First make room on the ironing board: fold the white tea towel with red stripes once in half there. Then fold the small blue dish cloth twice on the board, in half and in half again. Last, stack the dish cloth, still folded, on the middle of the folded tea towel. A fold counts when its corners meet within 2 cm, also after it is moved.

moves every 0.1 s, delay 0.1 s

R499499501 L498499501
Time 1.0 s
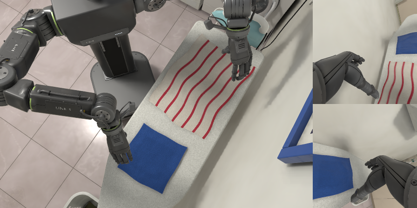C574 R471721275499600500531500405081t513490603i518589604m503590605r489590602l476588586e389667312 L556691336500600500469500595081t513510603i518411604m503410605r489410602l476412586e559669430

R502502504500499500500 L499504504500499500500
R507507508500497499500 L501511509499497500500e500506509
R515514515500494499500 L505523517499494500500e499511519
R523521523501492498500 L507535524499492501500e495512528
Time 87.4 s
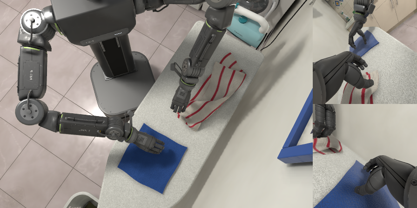C574 R496770284539592497583464457053t513507605i517572605m504572605r489572602l477574592e388719305 L519764325500600499540501591038t512486605i518435606m504435605r489436602l476434592e547658381

hold
R499499502t500503500i500497500m500497501r500497500l500497500 L500499502
R501498505500500501500t500505500i500492500m500495501r500495500l500495500 L504499506500497500500
R503497509500501502500t500505500i500496500m500495500r500495500l500495500 L509498511500493500500
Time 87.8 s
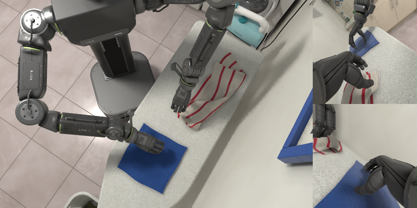C574 R496770284539592497583464457047t513509605i517568606m504570606r489569602l477571592e388719305 L519764325500600499540501592038t512486605i518435606m504435605r489436602l476434592e547658382

R508494516500502504500t500505500i500495500m500495500r500495500l500495500 L517496519500487500500
R511493522500503506500t500504500i500496500m500495500r500495500l500496500 L524495525500482500500
R513492526501503507500t500504500r500497500 L529494530500479500500
R514492527501503508500t500507499i500496499m500498499 L532495532500478500500e500489524
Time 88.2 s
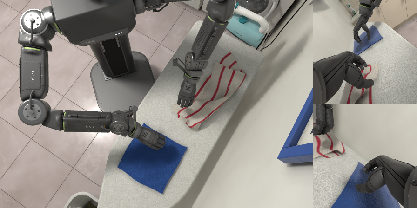C574 R500768290533594496583469454036t513514605i517563606m504563606r489564602l477565592e392719305 L527763333499600498522502598038t512486605i518435606m504435605r489436602l476434592e547654388

R514492528501503508500t501519496i500490498m500495499 L533495533500477500500e500490524
R515492528501503508500t499500500i500501500m500499500 L533496533500476499500e499491522
R515494527501503508500t500494501m500501501 L532497533501476499500
R514495527501503508500 L531499533501476499500
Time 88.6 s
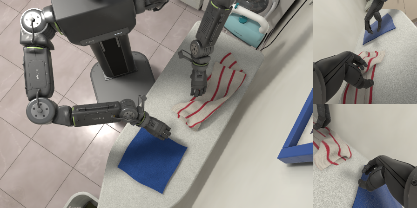C574 R505766300523597497584478451029t512520604i517561605m504561605r489563602l477565592e401717305 L539762344500600498494502600038t512486605i518435606m504436605r489436602l476434592e547651397

R514497527501503507500m500501500 L531501533501477500500
R514499527501503507500t500499500 L531503533501477500500
R515501526501503507500e530494507 L531506533501477499500
R515502526501503507500 L531507533501476499500
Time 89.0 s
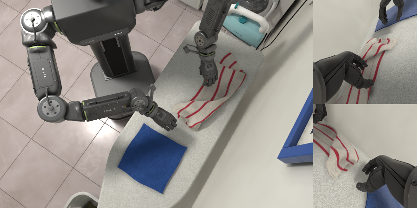C574 R511766309514599498584486447034t513516604i517563605m504562605r489563602l477565592e411715306 L551763354500600498467501594038t512486605i518435606m504436605r489436602l476434592e548650403

R515503526501503507500 L531508532500476499500
R515503527501503507500 L531508532500476499500
R515503526501503507500 L529509532500477499500
R514503524501502506500e527506514 L527508530501479500500
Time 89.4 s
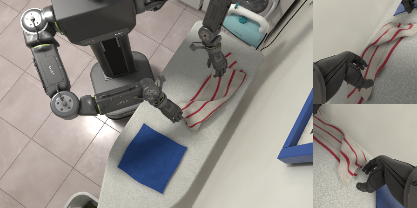C574 R517767317506600499583494444034t513516604i517563605m504562605r489563602l477565592e422714310 L562766365501600498442502581038t512486605i518435606m504436605r489436602l476434592e549651406

R510503519501502505500e521510513 L522506524501483500500e503504495
R507502513e514511510 L515504517501488499500e501502491
R503500507500501502500e508507506 L508502509501493499500e501501491
L502500504e500501495
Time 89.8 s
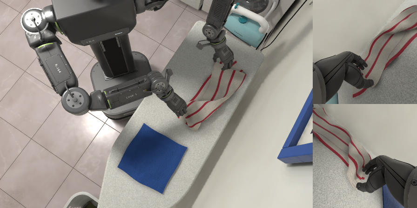C574 R520768323501600500582499442034t513516604i517563605m504562605r489563602l477565592e427717313 L569768371501600499429501570038t512486605i518435606m504436605r489436602l476434592e550652405

Le500501498
hold
hold
R499507499499500499500e498510502 L500506499
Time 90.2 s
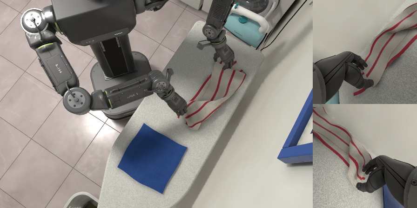C574 R520768323500600500582500442034t513516604i517563605m504562605r489563602l477565592e428717314 L569768372501600500428501570038t512486605i518435606m504436605r489436602l476434592e550652405

R498515498e497520504 L500514498e511514491
R498521497499500499500e496523504 L501519497e514520489
R498521497499500499500 L501520498e513521489
R498518498 L500517499e511518492
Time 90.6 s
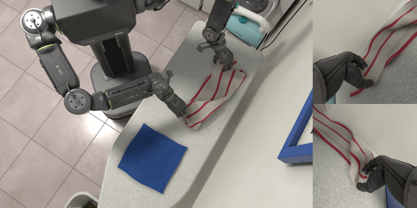C574 R520774322501600499582498442034t513516604i517563605m504562605r489563602l477565592e427724315 L570774371501600500428501570038t512486605i518435606m504436605r489436602l476434592e554658401

R498513500500500499500e498514504 L499513500e509514495
R499507501 Le505509497
hold
Ri501500500
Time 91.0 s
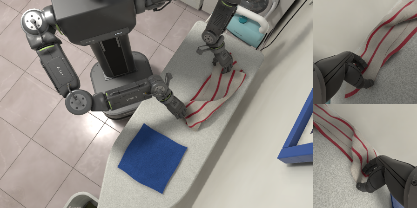C574 R520777322502600498582497442034t513516604i517563605m503563605r489563602l477565592e426727316 L570777371501600499428501570038t512486605i518435605m504435605r489436602l476434592e556661400

L499501501i499501500
Lt501500499m500501500
Lt502491500i500506500m500506500
L499501501t503477498i501509501m499509502
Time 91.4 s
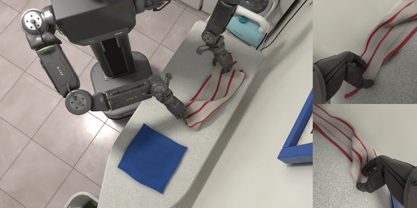C574 R520777321503600498582497442033t513516604i518563605m504562605r489563602l477565592e426727316 L570777370501600499428502570035t513484604i518436606m503436605r489436602l476434592e556661400

Lt503475497i500516497m500516496
Li500518496m500517494
Rm500501501 Li499517494m501517493
R498501501 Li499514495m501512495
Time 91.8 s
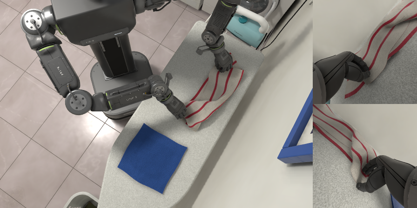C574 R520777321503600498582497442033t513516604i518562605m503562605r489563602l477565592e426727316 L570777371501600499428501570000t516462602i518454603m503455600r489436602l476434592e556661400

Li499510496
hold
hold
hold
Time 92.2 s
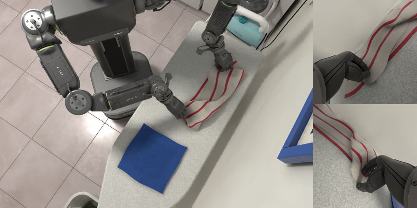C574 R520777321503600498582497442034t513516604i518563605m504562605r489563602l477565592e426727316 L570777371501600499428501570000t515463603i517455602m504462598r489436602l476434592e556661400

hold
Rt501512500i500490500m500489500
Rt503525497i500485497m500485496
Ri500484497m500484495
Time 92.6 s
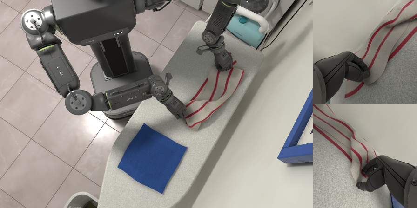C574 R520777321503600498582497442019t513524605i518555605m503556605r489563602l477565592e426727316 L570777371501600499428501570000t515463603i517455602m504462598r489436602l476434592e556661400

Ri499485496m500484494
Ri499487496m501488495
hold
hold
